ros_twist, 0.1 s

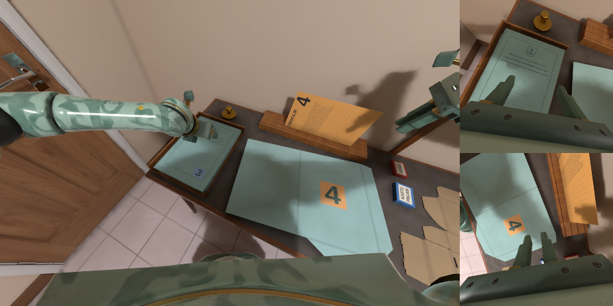R 424 -482 283, 13 23 -96, 87 -50 0, 19. L 545 71 157, 53 -22 -82, -38 -93 1, 81. Base. Head -3 54. Camera 149 -4 573, 58 -3 -81, -5 -100 0

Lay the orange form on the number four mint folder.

right_twist: {linear: {x: 0.194, y: -0.065, z: -0.054}, angular: {x: -0.03, y: 0.02, z: 0.05}}
right_gripper: {position: 0.019}
left_twist: {linear: {x: 0.000, y: 0.000, z: 0.000}, angular: {x: 0.00, y: 0.00, z: 0.00}}
left_gripper: {position: 0.081}
cmd_vel: {linear: {x: 0.000, y: 0.000}, angular: {z: 0.00}}
head: {pan: 0.00, tilt: 0.00}
